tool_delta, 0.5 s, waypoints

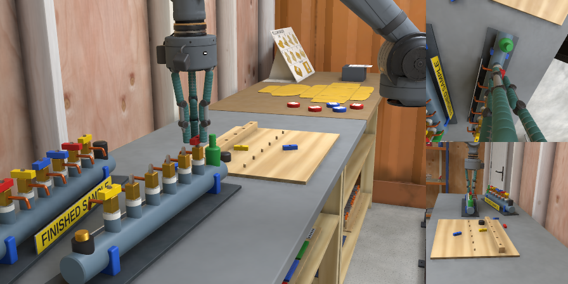R -43 253 975, 1 100 1, 83 -1 55, 22. Base. Camera 397, -1 27 96, 100 2 0

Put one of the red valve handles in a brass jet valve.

R500500521501500499478 B500501500
